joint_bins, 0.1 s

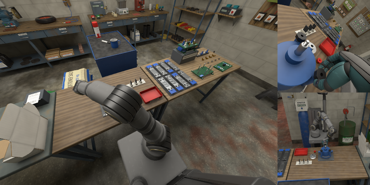R joints -54 24 -24 96 -22 82 128, 418 133 133, 1 0 -100, -2 -100 0, 23, tips 13 20 104, 20 55 106, 5 56 105. Torso joints 513. Base. Camera 8 126 660, 56 -28 -78, -45 -89 0

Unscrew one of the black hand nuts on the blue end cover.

126 112 131 148 109 104 106 27 128 129 128 127 126 127 128 126 127 128 128 128 128
